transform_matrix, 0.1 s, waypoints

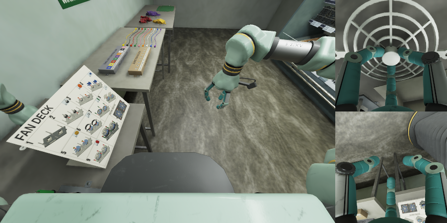R 462 -223 208, 0 0 -100, -59 81 0, 50, tips 0 -33 147, 29 17 147, -29 16 147. L 400 640 69, 0 0 -100, 100 4 0, 29, tips 0 22 145, 20 -11 145, -20 -11 146. Base. Head 0 52. Camera 103 2 583, 62 0 -79, 0 -100 0
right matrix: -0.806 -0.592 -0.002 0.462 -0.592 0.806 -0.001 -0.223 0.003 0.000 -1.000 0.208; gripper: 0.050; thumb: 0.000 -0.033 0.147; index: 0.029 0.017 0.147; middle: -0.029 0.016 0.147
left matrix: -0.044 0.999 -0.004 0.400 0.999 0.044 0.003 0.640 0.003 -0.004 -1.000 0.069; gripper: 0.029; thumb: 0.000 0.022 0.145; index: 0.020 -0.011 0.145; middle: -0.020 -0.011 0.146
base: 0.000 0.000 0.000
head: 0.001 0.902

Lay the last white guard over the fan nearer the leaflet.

right matrix: -0.806 -0.592 -0.008 0.461 -0.593 0.806 -0.001 -0.223 0.007 0.005 -1.000 0.209; thumb: 0.000 -0.034 0.147; middle: -0.028 0.016 0.147
left matrix: -0.027 1.000 -0.003 0.399 1.000 0.027 0.003 0.641 0.003 -0.003 -1.000 0.070; gripper: 0.015; thumb: 0.000 0.009 0.140; index: 0.003 -0.002 0.136; middle: -0.002 -0.001 0.137
base: -0.036 -0.020 0.116
head: 0.009 0.900
